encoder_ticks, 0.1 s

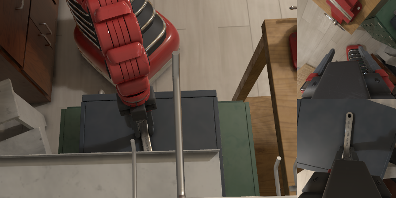R joints 58 20 -31 16 -39 -37 8, 669 -430 14, 28 -20 -94, -58 -82 0, 23. L joints 47 37 -29 5 21 -40 20, 654 170 124, 0 0 -100, 0 -100 0, 80. Torso joints 764. Camera 863 -531 844, -28 19 -94, 72 69 -7
2713,2277,1698,2225,1607,1625,2138,23,2586,2473,1718,2101,2292,1598,2270,80,764

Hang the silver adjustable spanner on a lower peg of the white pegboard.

2713,2284,1700,2226,1618,1618,2142,0,2586,2473,1718,2101,2292,1597,2270,80,763
